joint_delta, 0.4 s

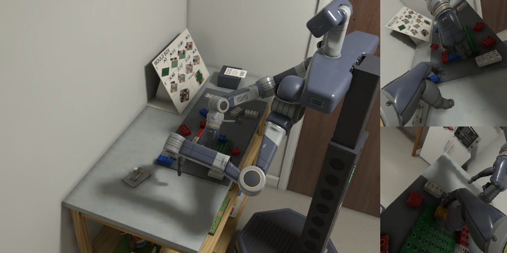R joints -21 54 -61 59 67 -61 -38, 363 255 36, 0 1 -100, -21 98 1, 31, tips 15 23 124, 23 69 125, 6 69 125, -10 43 55, -22 42 51. L joints 87 59 -77 82 92 -84 -71, 412 403 79, -1 1 -100, -50 87 1, 72, tips 14 -3 124, 24 -90 125, 6 -90 126, -10 -40 66, -21 -39 59. Torso joints 603. Base. Camera -300 1441 1269, 43 -66 -62, -83 -56 3

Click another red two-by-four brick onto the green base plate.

R564507486595453472625535t500480500i501520500m500521500r500499504l500499504 L501498499500498501499499t500500500i500500500m500500500r500500499l500500500 T502 B500500500
